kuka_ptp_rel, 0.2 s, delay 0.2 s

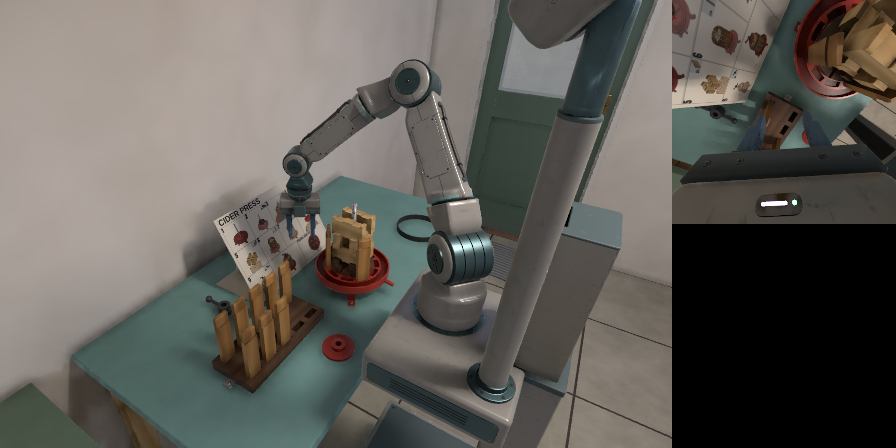R joints 42 35 45 111 -33 48 78, 523 -54 250, -1 0 -100, -83 -56 1, 53. Torso joints 596. Base. Camera -82 738 894, 45 -72 -53, -85 -53 1

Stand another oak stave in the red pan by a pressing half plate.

PTP_REL {A1 -0.73, A2 2.65, A3 2.87, A4 -0.28, A5 -3.88, A6 0.94, A7 -10.52}
